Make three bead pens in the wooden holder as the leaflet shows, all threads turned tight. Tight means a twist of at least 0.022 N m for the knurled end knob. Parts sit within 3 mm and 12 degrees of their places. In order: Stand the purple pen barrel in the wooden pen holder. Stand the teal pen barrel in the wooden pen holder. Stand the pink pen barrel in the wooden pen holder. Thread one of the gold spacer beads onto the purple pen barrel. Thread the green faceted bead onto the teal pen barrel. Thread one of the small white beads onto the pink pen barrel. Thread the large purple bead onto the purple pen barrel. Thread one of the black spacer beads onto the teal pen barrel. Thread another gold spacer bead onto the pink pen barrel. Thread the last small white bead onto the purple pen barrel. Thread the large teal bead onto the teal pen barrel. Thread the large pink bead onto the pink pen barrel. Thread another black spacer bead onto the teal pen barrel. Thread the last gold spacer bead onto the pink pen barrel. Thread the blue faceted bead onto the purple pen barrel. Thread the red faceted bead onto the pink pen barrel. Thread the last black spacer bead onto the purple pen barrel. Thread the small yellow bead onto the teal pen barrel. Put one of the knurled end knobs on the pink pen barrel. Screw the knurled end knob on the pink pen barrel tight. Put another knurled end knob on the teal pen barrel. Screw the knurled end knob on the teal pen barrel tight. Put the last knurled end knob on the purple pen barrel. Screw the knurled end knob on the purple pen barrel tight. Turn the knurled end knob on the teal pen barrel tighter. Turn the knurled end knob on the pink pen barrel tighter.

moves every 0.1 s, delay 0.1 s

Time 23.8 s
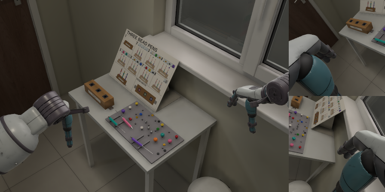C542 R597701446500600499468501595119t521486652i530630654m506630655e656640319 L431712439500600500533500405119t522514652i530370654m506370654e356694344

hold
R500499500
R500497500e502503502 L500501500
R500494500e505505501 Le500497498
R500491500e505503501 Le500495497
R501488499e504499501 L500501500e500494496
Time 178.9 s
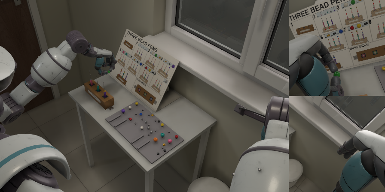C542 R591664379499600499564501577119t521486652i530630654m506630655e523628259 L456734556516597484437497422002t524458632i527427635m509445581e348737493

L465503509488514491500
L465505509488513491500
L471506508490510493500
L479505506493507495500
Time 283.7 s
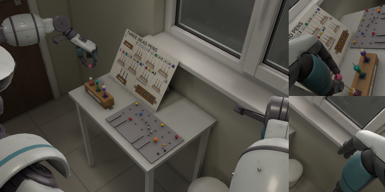C542 R591664379499600499564501577119t521486652i530630654m506630655e523628259 L432729568504600500401504511005t522460653i524425655m509445579e310667517

hold
hold
hold
L499502499
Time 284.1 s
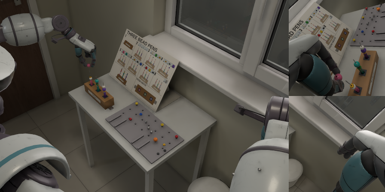C542 R591664379499600499564501577119t521486652i530630654m506630655e523628259 L431729569503600500401503511005t522460653i524425655m509445579e310667517

L499504498
L499505497
L500505497500499500500
L500506497
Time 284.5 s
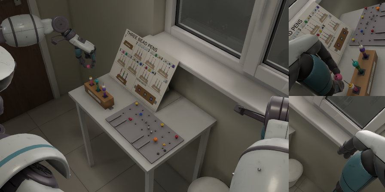C542 R591664379499600499564501577119t521486652i530630654m506630655e523628259 L431731569503600500401503511005t522460653i524425655m509445579e309667517

L500506498
L500505499
L500504500
L500504500
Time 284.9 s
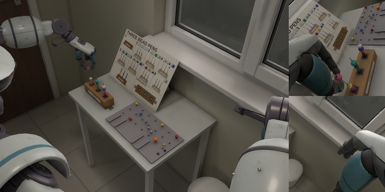C542 R591664379499600499564501577119t521486652i530630654m506630655e523628259 L431733568503600500401503510005t522460653i524425655m509445579e309668516

L500504500
L500503499
L500502500
L500502500
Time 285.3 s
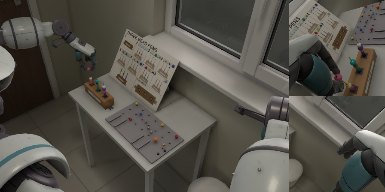C542 R591664379499600499564501577119t521486652i530630654m506630655e523628259 L431734568503600500401503510005t522460653i524425655m509445579e309668516

L500503500
L500504500
L500504500
hold
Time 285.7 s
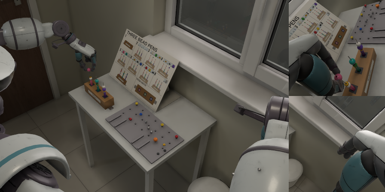C542 R591664379499600499564501577119t521486652i530630654m506630655e523628259 L431736568503600500401503510005t522460653i524425655m509445579e309669516

L500501500
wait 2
L500508500
L501517501
L501522501e504504501
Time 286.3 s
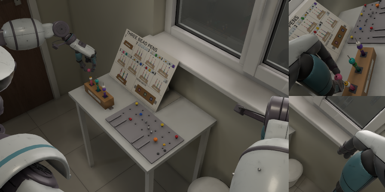C542 R591664379499600499564501577119t521486652i530630654m506630655e523628259 L431736568503600500401503510005t522460653i524425655m509445579e309669516

L501520501t501494498i500505498
L500512500t500498500i500502500
L500506499t500501500i500499500
hold
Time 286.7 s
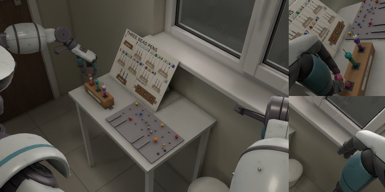C542 R591664379499600499564501577119t521486652i530630654m506630655e523628259 L431745568503600500401503510005t522460653i524424654m509445579e311671517

Lt500501500i500499500
Lt500501500
Lt500503500i499497500
hold
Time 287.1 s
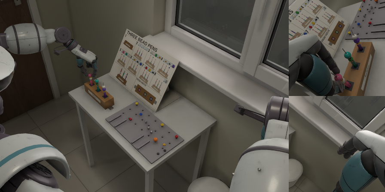C542 R591664379499600499564501577119t521486652i530630654m506630655e523628259 L431745568503600500401503510008t521462653i524423655m509445579e311671517

Li500498500m500500502
Li500499500
Lt500501500i500499500m500501509
Lm500501505
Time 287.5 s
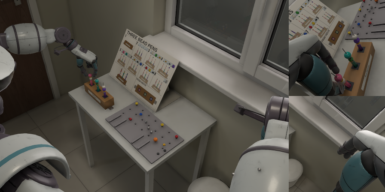C542 R591664379499600499564501577119t521486652i530630654m506630655e523628259 L431745568503600500401503510011t521464653i523420655m509445581e311671517

Lm500503506
Lm500502505
hold
L500498500
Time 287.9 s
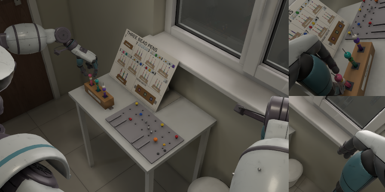C542 R591664379499600499564501577119t521486652i530630654m506630655e523628259 L431745568503600500401503510011t521465653i523419655m509448589e311671517

L500492500m499499502
L500484500
L500475500m500499501
L500471499m500499501
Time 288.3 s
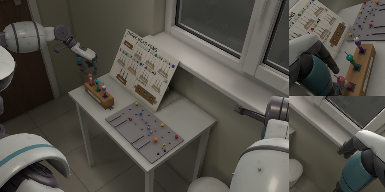C542 R591664379499600499564501577119t521486652i530630654m506630655e523628259 L431740568504600500401504510011t521465653i523419655m508447592e310670516

L503477496m500499501
L506487493
L506495493
hold
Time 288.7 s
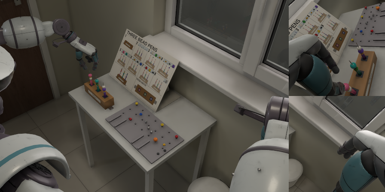C542 R591664379499600499564501577119t521486652i530630654m506630655e523628259 L433732566503600500401503510012t521465653i523419655m509446593e309668517

hold
hold
Li500499500
Lt500506501i499492501
Lt500520503i498477503
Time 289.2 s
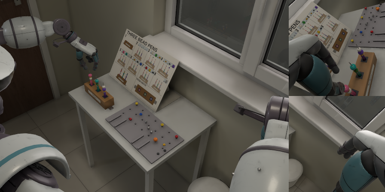C542 R591664379499600499564501577119t521486652i530630654m506630655e523628259 L433732566503600500401503510012t521465653i523418655m509446593e310668517

Lt500534502i498464501
Lt501538499i500465498
Lt501528497i500474495
Lt500518496
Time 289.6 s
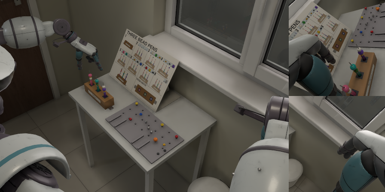C542 R591664379499600499564501577119t521486652i530630654m506630655e523628259 L433732566503600500401503510068t522501655i522380656m508446593e310668517

hold
hold
L507502491500499500500t500496501i500502501
L516503480500496500500t500491502i500506502e501497501
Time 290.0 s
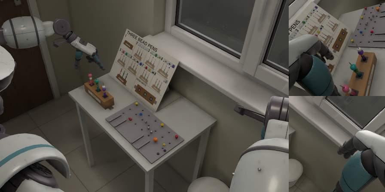C542 R591664379499600499564501577119t521486652i530630654m506630655e523628259 L433732566503600500401503510085t521514652i521371653m508446593e310668517

L526505467500494500500t500488501i500509501e503496502
L532505460500492499500t500488500i500510501
L536506455500492499500t500490500i500510500
L536507455500491499500t500491500i500509500
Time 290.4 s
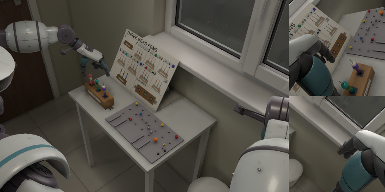C542 R591664379499600499564501577119t521486652i530630654m506630655e523629259 L444734552504600500400504500065t522499653i521382655m508446593e311667517

L537508455500491500500t500490500i500510500e517503506
L536509455500491500500t500491497i500511498e521503507
L536509455501492499500t501490490i501511492e524507507
L535511455500491499500t502490485i502511486e528511507
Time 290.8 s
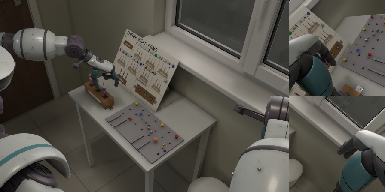C542 R591664379499600499564501577119t521486652i530630654m506630655e523628259 L457737536504600500401504489049t522489653i522393654m508446593e318669520

L535513456500491499500t502491483i502509483
L535514456500491499500t501493488i502509488
L535517456500491500500t501493494i502509494
L535517457501491500500t500491498i501510499
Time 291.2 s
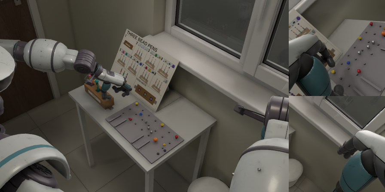C542 R591664379499600499564502577119t521486652i530630654m506630655e523629259 L473743516504600501403505475028t524476634i525409636m508446593e331675522

L535518457501492500500t500490500i501511500e544524500
L535518457501492499500t500493500i501505500e545524498
L535517457500491499500t500495500i501505500e548526495
L534518456500491500500t500495500e549529492
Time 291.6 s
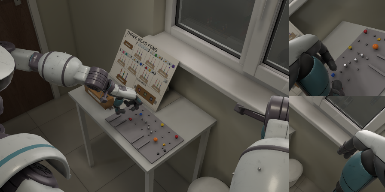C542 R591664379499600499564502577119t521486652i530630654m506630655e523628259 L488750498505600502407505464013t524466633i526420635m508446593e348685522

L534517457501491500500t500504499i500503499e551528489
L534518456501491500500t500503500i500501500e552528486
L535518456501491499500t500501500e553528483
L535518456501492500500t500497500e553527480
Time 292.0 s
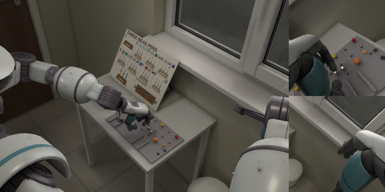C542 R591664379499600499564502577119t521486652i530630654m506630655e523628259 L502757481504600502413505452012t524467633i526422635m508446593e369696518

L534518457501492500500t500495500e553525476
L533517459501492500500t500499499i500502499e550523474
L527514466501493499500t500497499i500504499m500500498e541518476
L520510474501495499500t500499500i499500500m500499500e530514481
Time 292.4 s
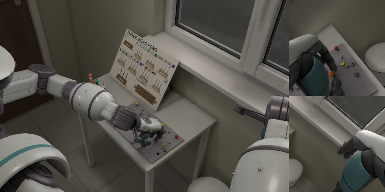C542 R591664379499600499564502577119t521486652i530630654m506630655e523628259 L515764464505600503419505442008t524463633i526423635m508446593e390706509

L510505487500497500500t500499500i500501500e516507490
L503502496500499500500t500499501i500498501
L500500501m500500501
hold
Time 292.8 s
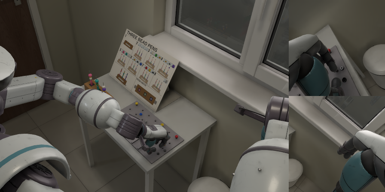C542 R591664379499600499564501577119t521486652i530630654m506630655e523629259 L519766459505600504421506439007t524462633i526423635m508445592e398710504

hold
hold
L502507499
L504513499
